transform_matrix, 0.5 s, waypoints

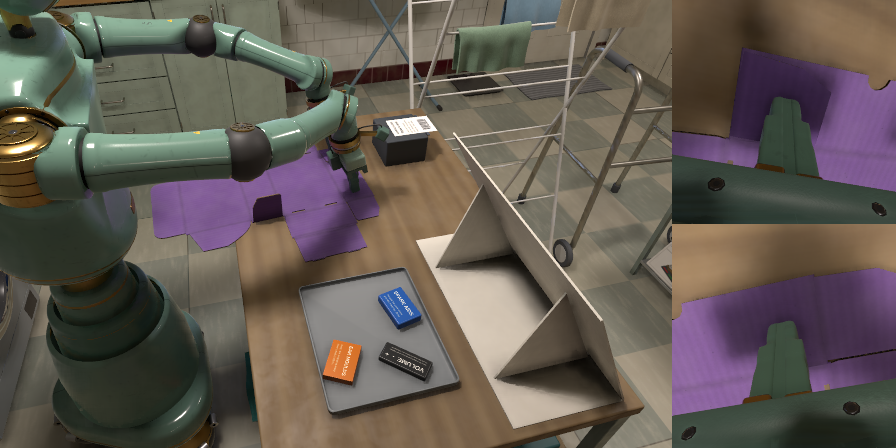R 654 -86 19, 18 -1 -98, 1 -100 1, 0. L 655 75 21, 18 -13 -97, -1 -99 14, 0. Base. Camera 324 -925 726, 24 70 -68, 95 -32 0
right matrix: 0.983 0.010 0.182 0.654 0.012 -1.000 -0.006 -0.086 0.181 0.008 -0.983 0.019; gripper: 0.000
left matrix: 0.983 -0.007 0.183 0.655 0.018 -0.991 -0.135 0.075 0.182 0.136 -0.974 0.021; gripper: 0.000
base: 0.000 0.000 0.000

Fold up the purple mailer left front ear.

right matrix: 0.984 0.011 0.178 0.656 0.011 -1.000 -0.002 -0.192 0.178 0.004 -0.984 0.022
left matrix: 0.984 -0.009 0.180 0.655 0.015 -0.991 -0.134 0.075 0.179 0.134 -0.975 0.016
